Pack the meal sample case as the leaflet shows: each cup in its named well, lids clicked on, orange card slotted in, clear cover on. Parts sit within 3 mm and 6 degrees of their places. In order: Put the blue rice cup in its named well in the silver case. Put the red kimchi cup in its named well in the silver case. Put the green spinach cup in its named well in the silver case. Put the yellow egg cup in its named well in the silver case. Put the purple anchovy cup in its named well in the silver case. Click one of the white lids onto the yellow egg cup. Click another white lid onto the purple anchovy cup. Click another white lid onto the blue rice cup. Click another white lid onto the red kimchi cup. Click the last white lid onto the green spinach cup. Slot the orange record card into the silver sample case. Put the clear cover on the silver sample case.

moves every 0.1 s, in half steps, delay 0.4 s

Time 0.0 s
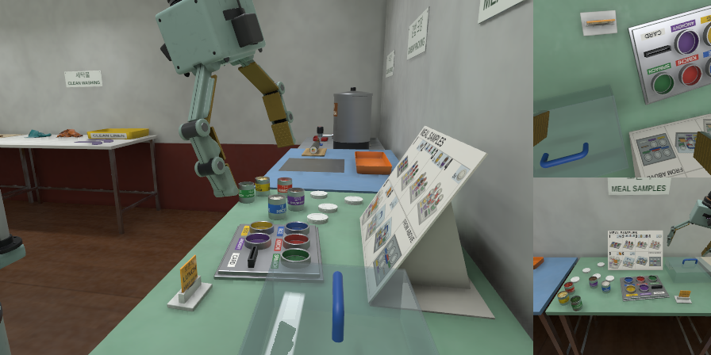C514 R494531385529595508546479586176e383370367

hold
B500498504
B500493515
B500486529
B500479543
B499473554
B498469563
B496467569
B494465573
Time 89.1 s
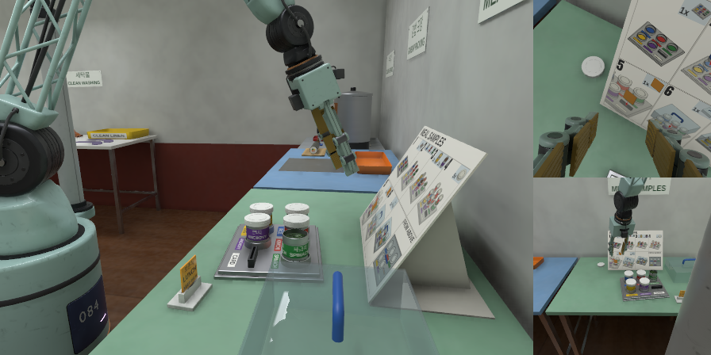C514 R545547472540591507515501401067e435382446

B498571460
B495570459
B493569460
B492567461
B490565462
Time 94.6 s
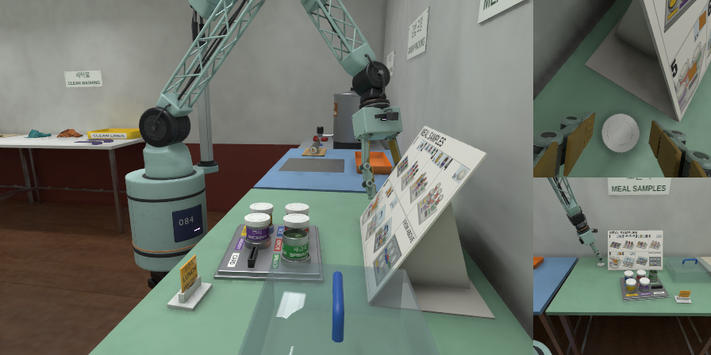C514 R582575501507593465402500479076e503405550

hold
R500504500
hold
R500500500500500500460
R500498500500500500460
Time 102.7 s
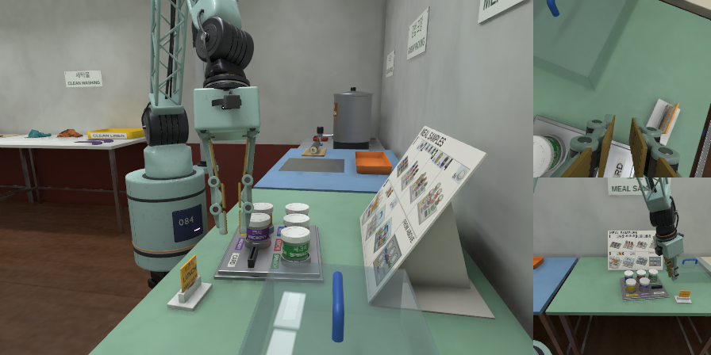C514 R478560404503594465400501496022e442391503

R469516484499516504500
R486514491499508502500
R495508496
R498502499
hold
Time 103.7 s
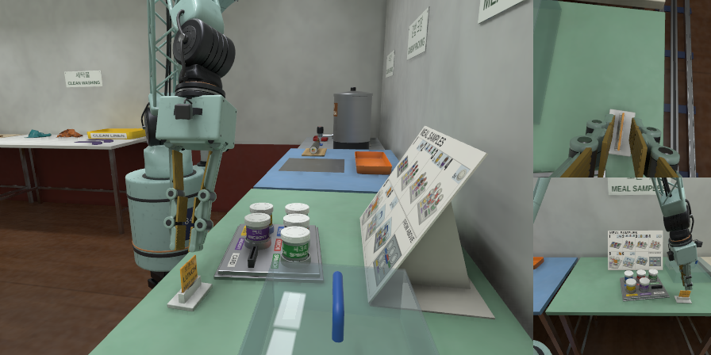C514 R461563395491594467403500526022e438394495

R500542500
R500526500
R499510502
hold
hold
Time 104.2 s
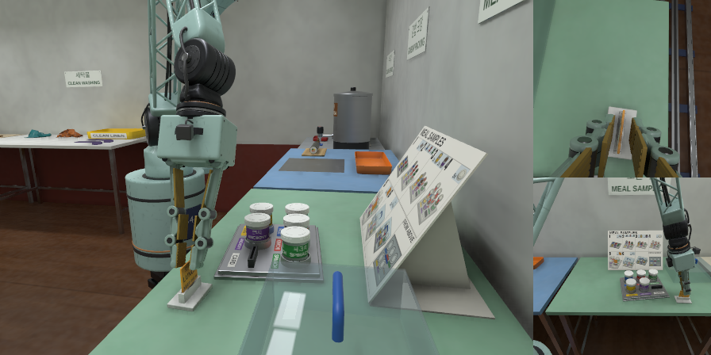C514 R461573395491594467403500526022e440398490

R500500500500502500478
hold
hold
hold
hold
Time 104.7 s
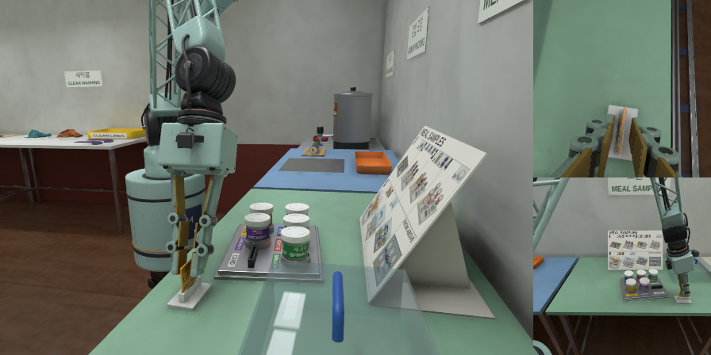C514 R461575396491594466403500526022e441400488

hold
hold
hold
R500492500
R500482500
R500468500
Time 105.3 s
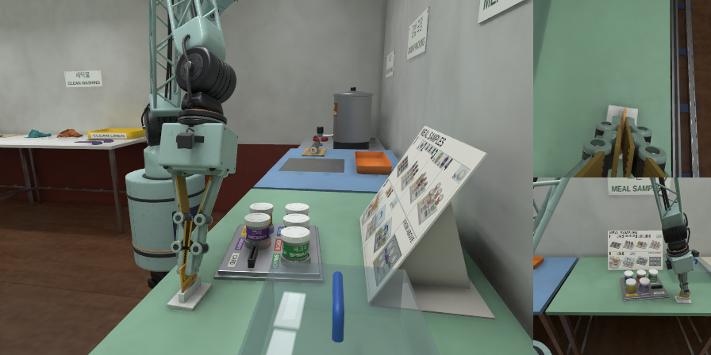C514 R461575395491594467404500527001e442400487

R501462503500498500500
R513460513
R527466526500496500500
R548480547499492502500
R564490563499488502500
R575496573502486501500
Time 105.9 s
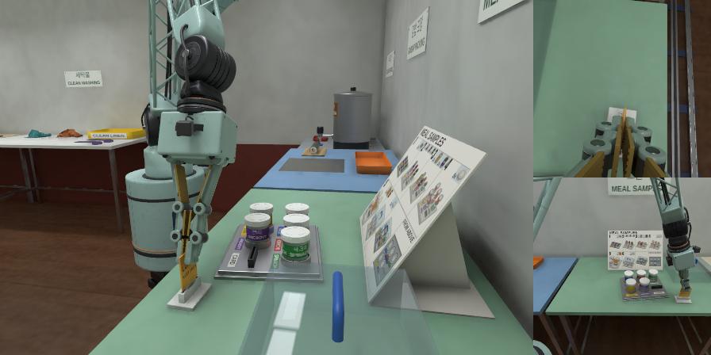C514 R461569396491594466403500526001e440397491

R577500575504488499500
R568506568505488497500
R557514558503490497500
R538518538503492497500
R519518519
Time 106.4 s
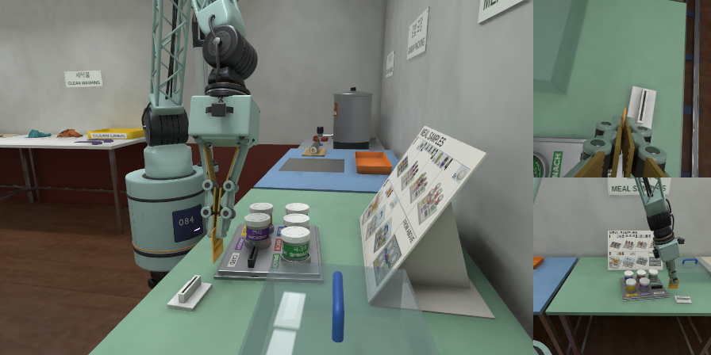C514 R473563407492593464402499519001e445392503

R506512506
hold
R498500499
hold
R500500500502500501500
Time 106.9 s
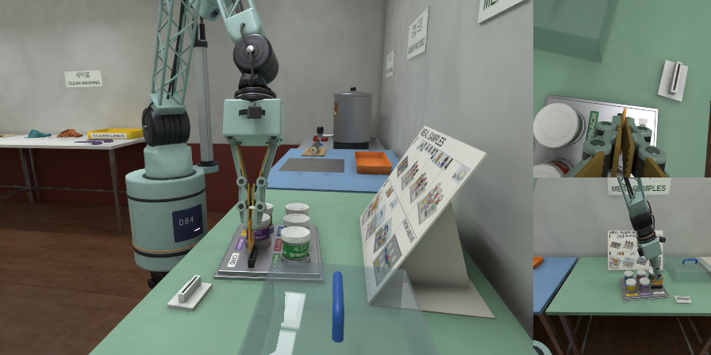C514 R488566422495593464401499511001e452391508

R499502497508500501500
R497506495513500498500
R499508496511498497500
R501506498
R502504501
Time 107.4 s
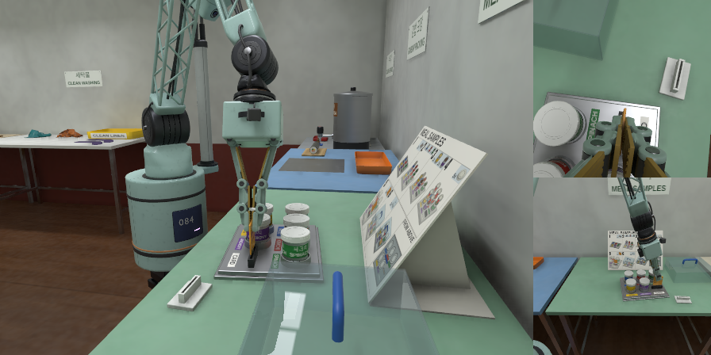C514 R488567422496594466401500510001e451391508

R502502501
R502502501
hold
R499502497
R497502495
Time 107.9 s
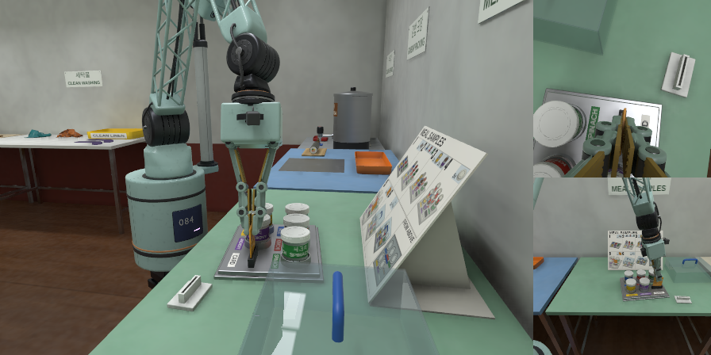C514 R488568422497596472400500510001e451393505

R499504497496500501500
R499508502494500500500
R501510504491502501500
R501510504493502502500
R503510505495500503500
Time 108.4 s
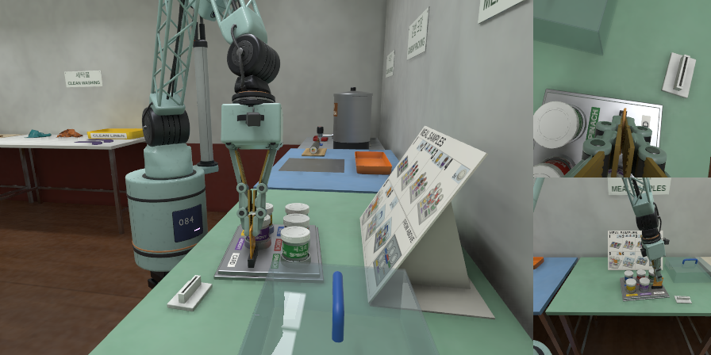C514 R488568421497596472400500510001e451393504

R501512503
R500512500
R500510500
R499506502
hold
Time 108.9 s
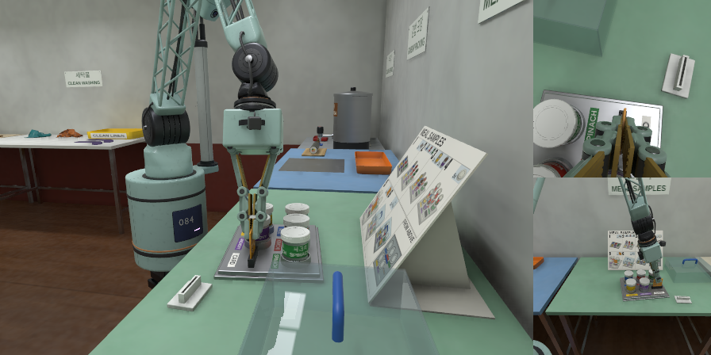C514 R488571422496594466401500510001e453393505

hold
R500502500
hold
R500502500500500500510
hold
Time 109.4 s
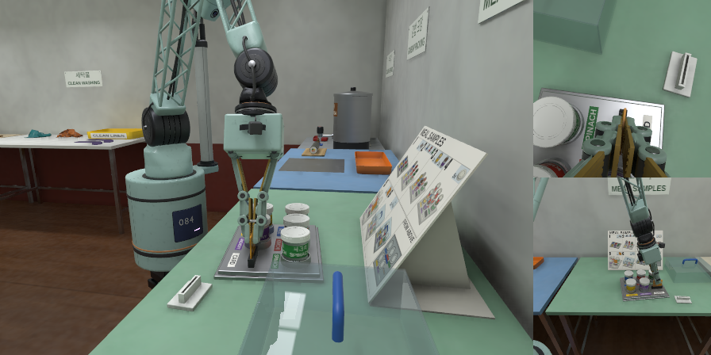C514 R488573422496594466401499510001e455394504

hold
hold
R500494500
R500482500
R501466496501500498500
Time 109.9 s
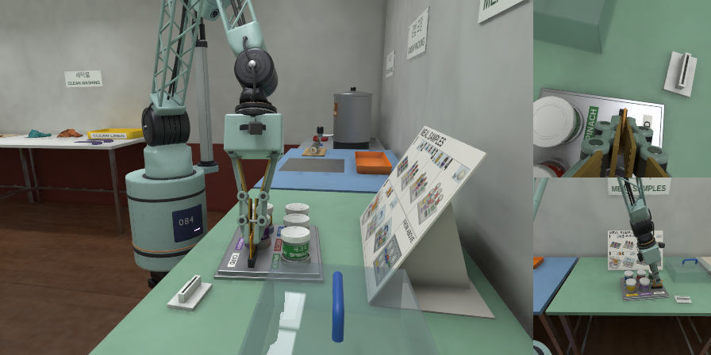C514 R488573422496594465401499510005e455394504

R504448489
R511444474501502496500
R519450454500502494500
R527464431500502494522
R531474416501504492500
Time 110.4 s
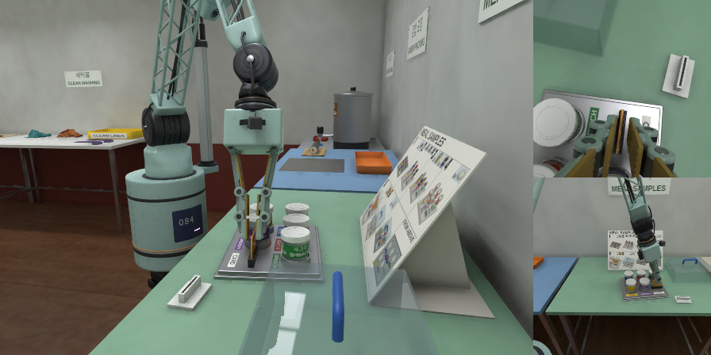C514 R488571422496594466400499510016e453393506

R536478409499504489500
R535478406497502489500
R534478408497502489500
R534480408497502489500
R534480408497504489500
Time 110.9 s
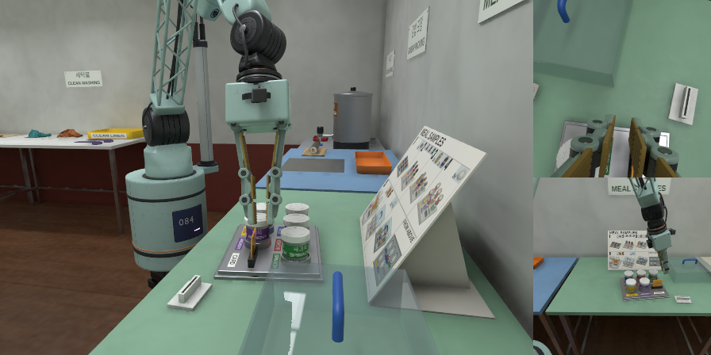C514 R494557408500594467401505512028e449392505

R535480406495504488500
R536478407495502488500
R534478408495502488500
R532484414495504488500
R528494427495504488500
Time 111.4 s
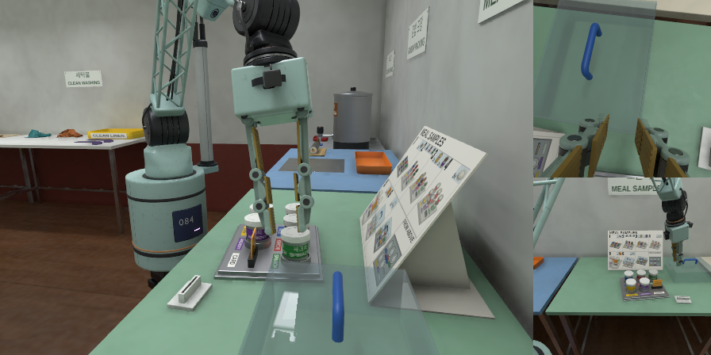C514 R504551383508595469402513516038e451400492

R522504446
R510510468496500494500
R504512487
R499506496
hold
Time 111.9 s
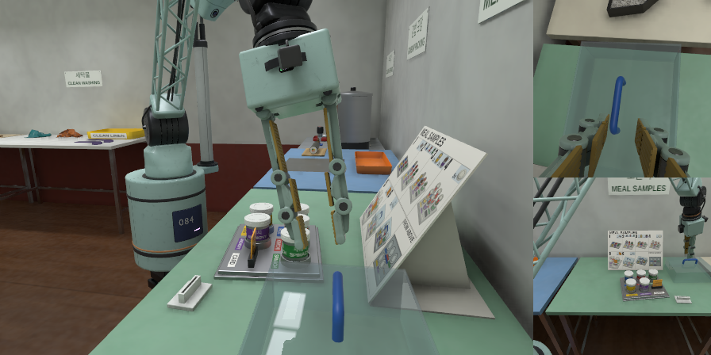C514 R513546360515594469404522519038e453411479

hold
hold
R499506496
R501514492
R502526486
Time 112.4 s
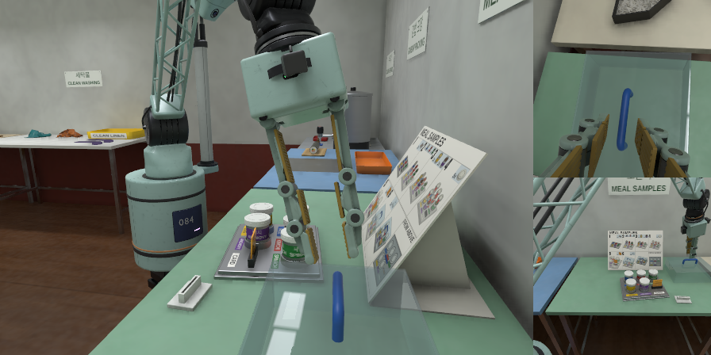C514 R515548355517593467405524519038e454413476

R503536484498498499500
R506542483
R507540485
R505528491
R501516496
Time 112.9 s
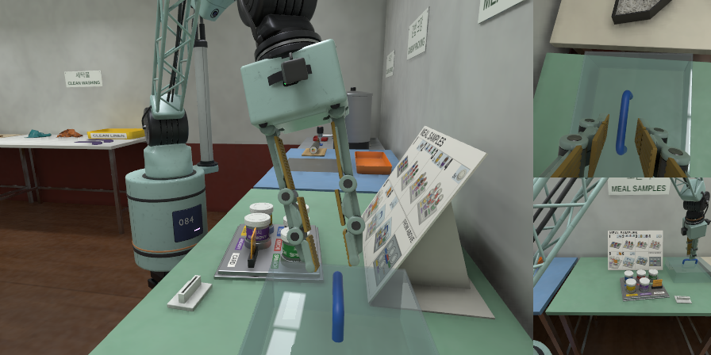C514 R515551354517593467405524519038e455415474

R500506500
hold
hold
R502498501500500500462
hold
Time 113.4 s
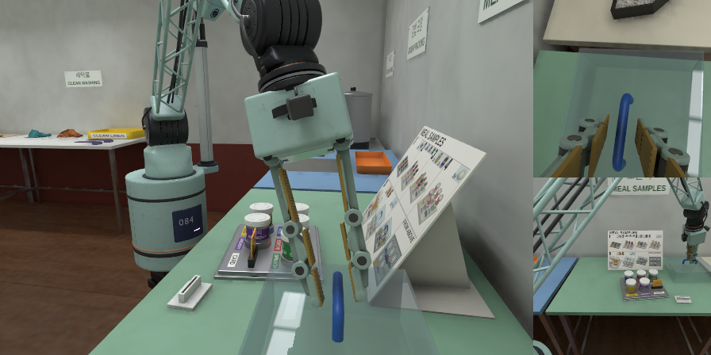C514 R516560350518593467405525518038e457420469

R500500500
hold
hold
hold
hold
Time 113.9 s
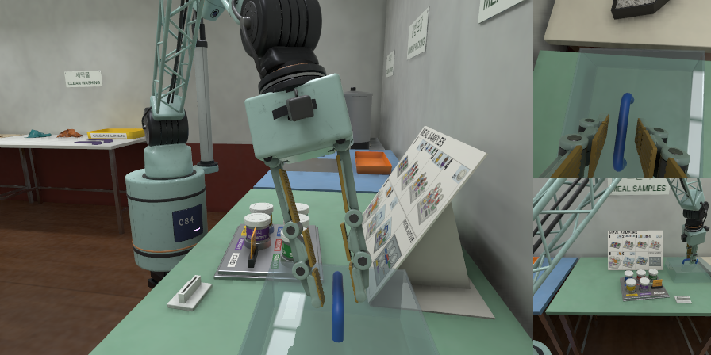C514 R517560350518592466405525518038e457420469

hold
R500486500
R500468500
R500440500
R500420500
R500404500
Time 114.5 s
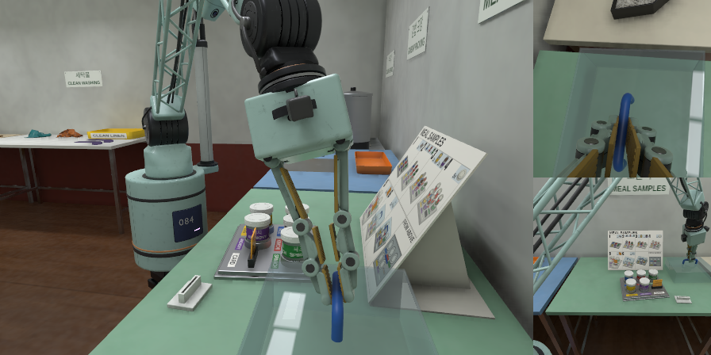C514 R516560350518592466405525517011e457420469

R500400500
R495410509
R488426519
R474450542
R460476565500498500500
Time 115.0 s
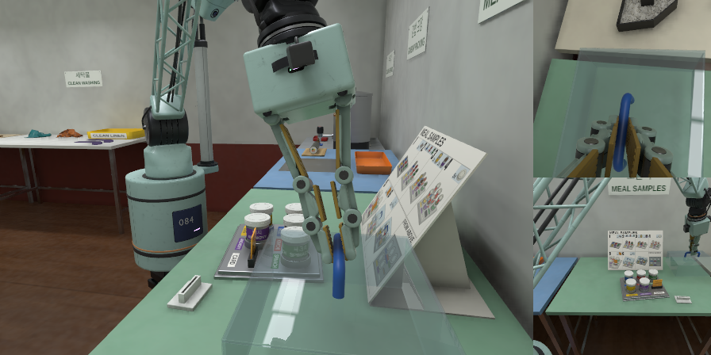C514 R516546350518593467405525518011e454414474

R453496579
R454502590504498501500
R467508596506496502500
R476508600
R486508603507498504500
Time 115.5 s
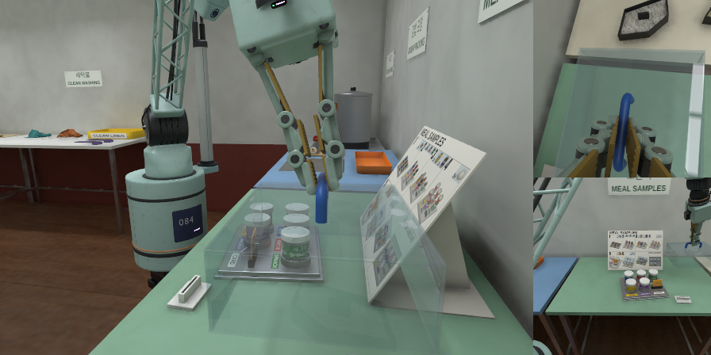C514 R511528359519592465405526516011e448403486

R491508604
R493508605505496504500
R496508604
R494506603
R494508603506498500500
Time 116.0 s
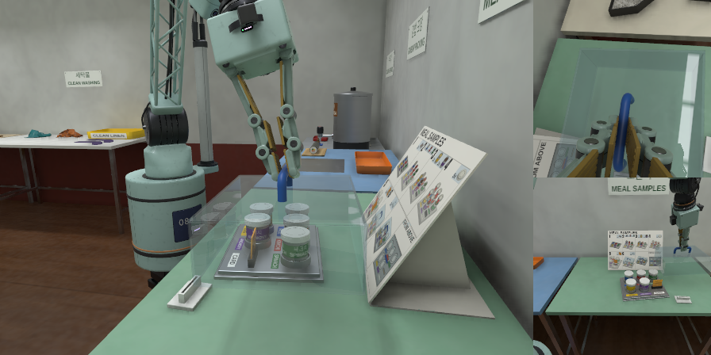C514 R502530382520591465405527514011e440390504

R493508605506496502500
R494508603506496502500
R495506599506496502500
R494508591
R495506568
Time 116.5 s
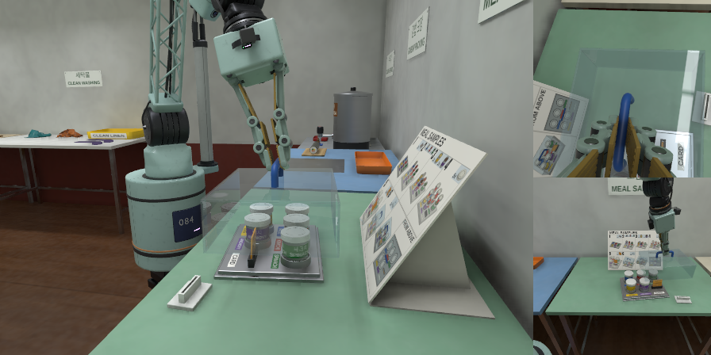C514 R500533414520591465404526512011e436381522

R497502541
R500500519506498502500
hold
hold
hold
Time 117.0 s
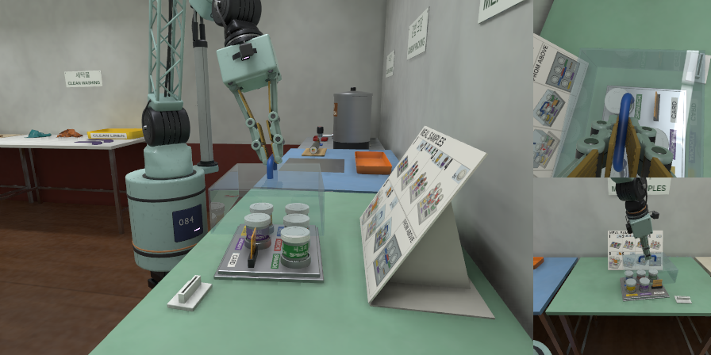C514 R498535439521592466404526510011e431376537

hold
R499506502498500499500
R499516502
R500530500
R500542500
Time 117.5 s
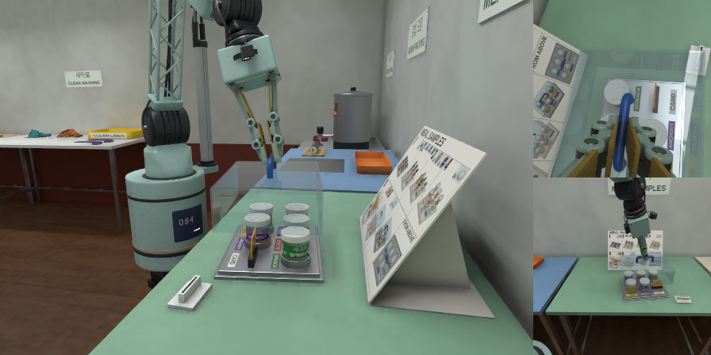C514 R498535441520593468404524510011e431375538

R499556502
R499558502
R499552502
R499542502
R499530502
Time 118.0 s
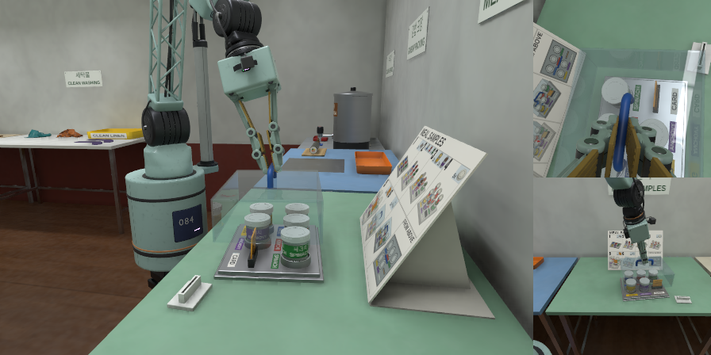C514 R498541441521592467404525510011e434377534

R500520500
R499512502
R499506502
hold
R498500499
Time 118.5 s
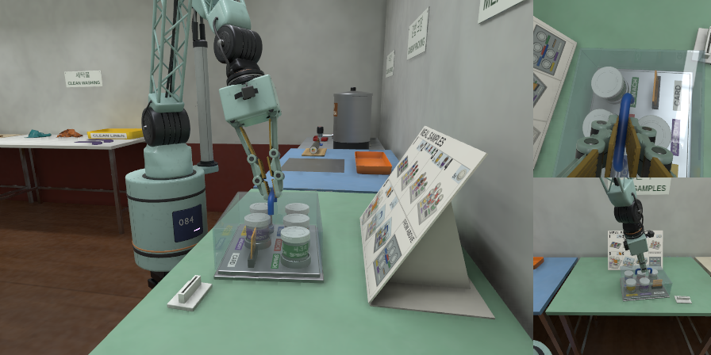C514 R498556441521592467404525510011e441381524

hold
hold
R500498500
hold
hold
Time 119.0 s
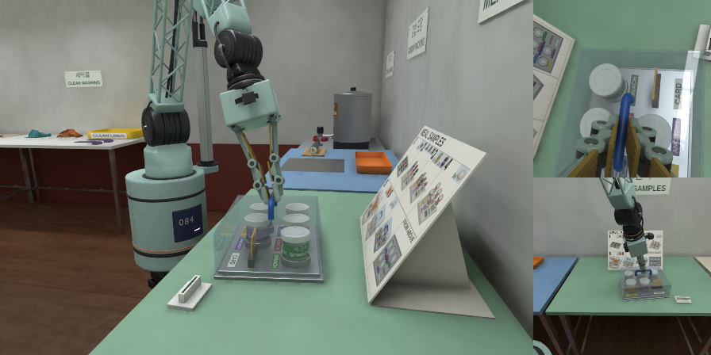C514 R498558442521592468404525509011e442382523

hold
R500500500500500500518
hold
hold
hold
hold
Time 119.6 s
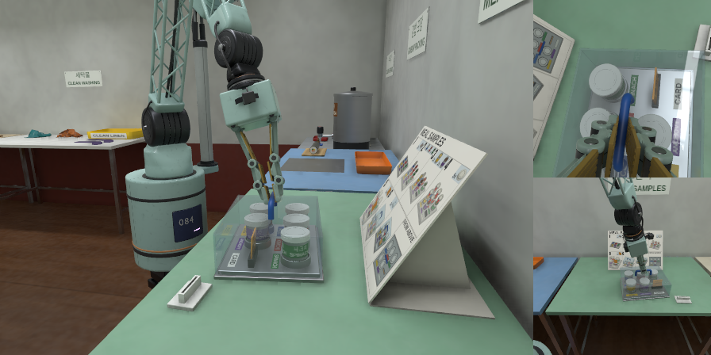C514 R498558442521592468404525510011e442382523

hold
R499496502
R496488505
R493472510
R489448513
R489430515500500500540
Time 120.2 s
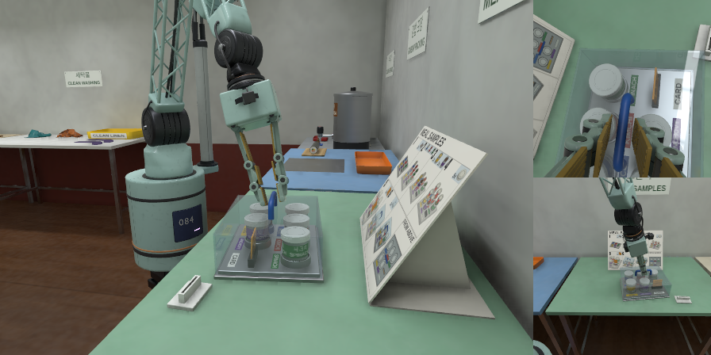C514 R498558442521592468404525510030e442382523

R492418512500500500540
R498426506500500500540
R499444502502500501540
R501468498502500501540
R501486498502500501529
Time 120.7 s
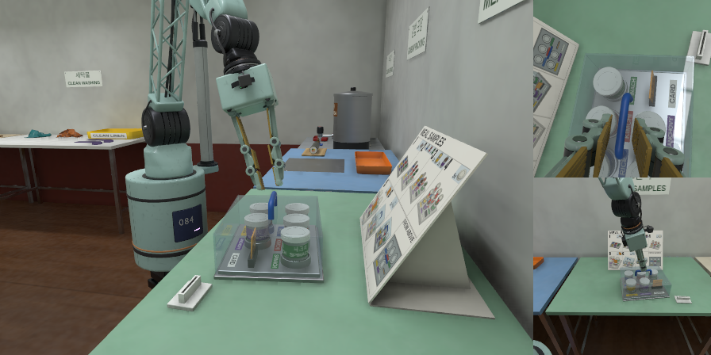C514 R496549444521592467404525509030e435377533

R503496499500500500500
hold
hold
hold
hold
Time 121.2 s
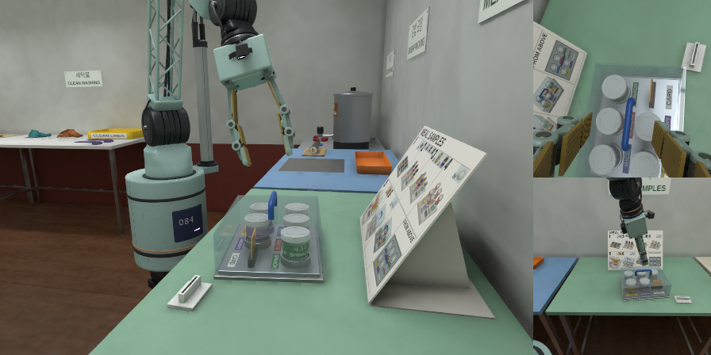C514 R496534445521592468404525510089e428374542

hold
hold
hold
hold
hold
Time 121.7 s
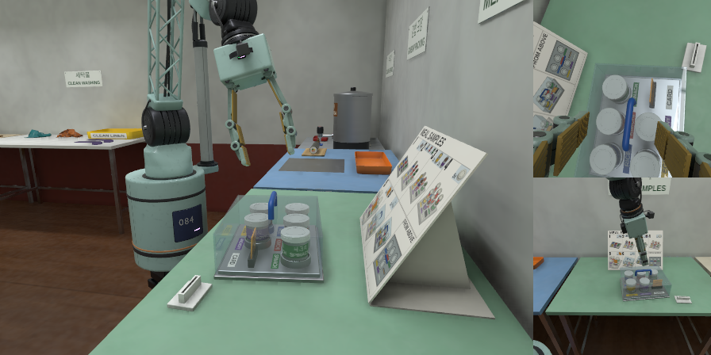C514 R496534445521592467404525509090e428374542

hold
hold
hold
hold
hold
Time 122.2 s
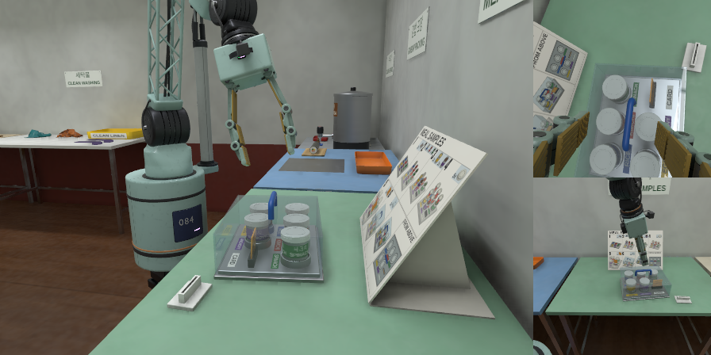C514 R496534445521592467404525509090e428374542

done
